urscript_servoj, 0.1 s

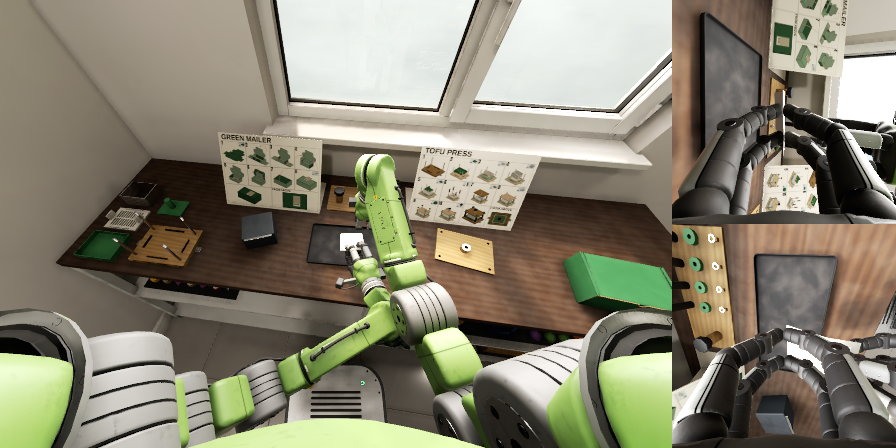R joints -14 -6 72 48 130 131 -34, 556 -88 190, 17 0 -98, -98 1 -17, 0, tips 18 -7 146, 18 6 146, -18 7 146, -18 -6 146. L joints -63 -11 25 84 81 99 42, 471 -54 162, 91 25 -33, 34 0 94, 0, tips 19 5 146, 18 -8 146, -18 -5 146, -18 6 146. Torso joints 763. Base. Head 0 54. Camera 106 1 801, 59 0 -81, 0 -100 0
servoj([-0.2448, -0.1058, 1.2628, 0.8326, 2.2678, 2.2918, -0.5937]) # right
rq_move(255) # right
set_thumb([0.018, -0.007, 0.146]) # right
set_index([0.018, 0.006, 0.146]) # right
set_middle([-0.018, 0.007, 0.146]) # right
set_ring([-0.018, -0.006, 0.146]) # right
servoj([-1.1004, -0.1841, 0.4450, 1.4743, 1.4066, 1.7291, 0.7250]) # left
rq_move(255) # left
set_thumb([0.019, 0.005, 0.146]) # left
set_index([0.018, -0.008, 0.146]) # left
set_middle([-0.018, -0.005, 0.146]) # left
set_ring([-0.018, 0.006, 0.146]) # left
set_torso([0.763])
set_base([0.000, 0.000, 0.0000])
set_head([-0.0009, 0.9430])

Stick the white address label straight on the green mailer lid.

servoj([-0.2414, -0.1079, 1.2634, 0.8345, 2.2704, 2.2913, -0.5960]) # right
set_thumb([0.018, -0.004, 0.145]) # right
set_index([0.018, 0.002, 0.145]) # right
set_middle([-0.018, 0.003, 0.144]) # right
set_ring([-0.018, -0.003, 0.144]) # right
servoj([-1.1020, -0.1801, 0.4444, 1.4698, 1.4046, 1.7315, 0.7243]) # left
set_thumb([0.019, 0.000, 0.144]) # left
set_index([0.018, -0.001, 0.144]) # left
set_middle([-0.018, 0.006, 0.140]) # left
set_ring([-0.018, -0.004, 0.142]) # left
set_base([0.000, -0.010, -0.0027])
